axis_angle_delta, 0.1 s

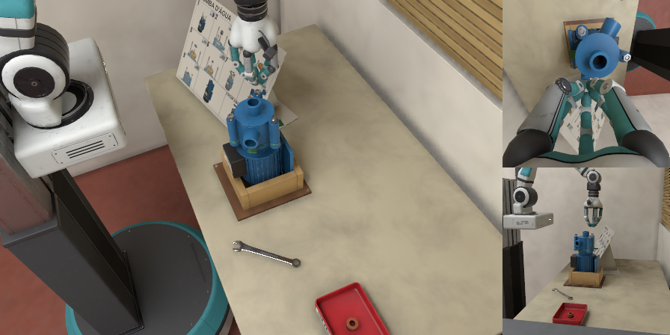R 478 -55 326, -3 -5 -100, -54 84 -2, 9, tips 0 -12 147, 11 -4 147, 7 10 147, -7 10 147, -11 -4 147. Base. Camera 230 -786 973, 17 60 -78, 93 -37 -8

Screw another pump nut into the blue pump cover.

position: 0.0 0.7 0.1; rotation: 0.01 0.07 1.00 23.6; gripper: 0.5; thumb: 0.0 0.1 0.0; index: -0.1 0.1 -0.1; middle: -0.1 -0.1 -0.1; ring: 0.1 -0.1 -0.1; little: 0.1 0.0 -0.1
base: 0.0 0.0 0.0
